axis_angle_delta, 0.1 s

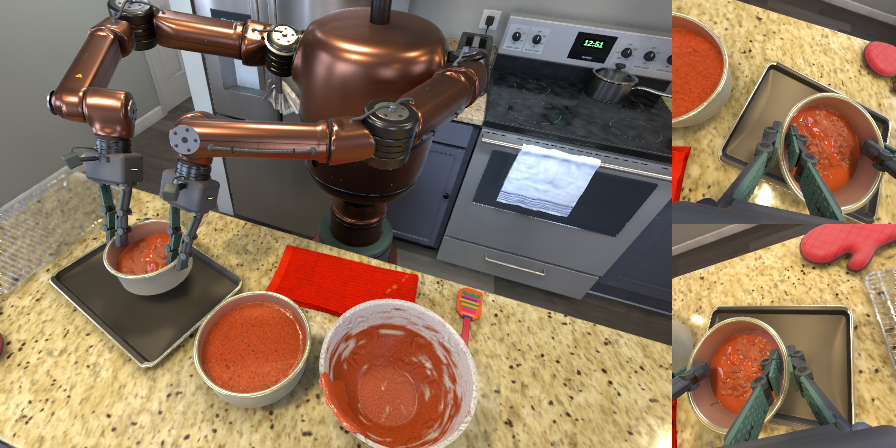R 625 -414 116, 50 7 -86, 2 -100 -7, 12. L 636 -257 113, 47 -12 -87, -14 -99 6, 12. Camera 1029 175 712, -70 -18 -70, -28 96 4

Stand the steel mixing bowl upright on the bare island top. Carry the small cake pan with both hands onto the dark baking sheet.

right position: 1.7 -1.9 -1.3; rotation: -0.32 0.11 -0.94 1.7; gripper: 0.0
left position: 2.0 -2.0 -1.2; rotation: -0.17 -0.83 -0.53 1.2; gripper: 0.0
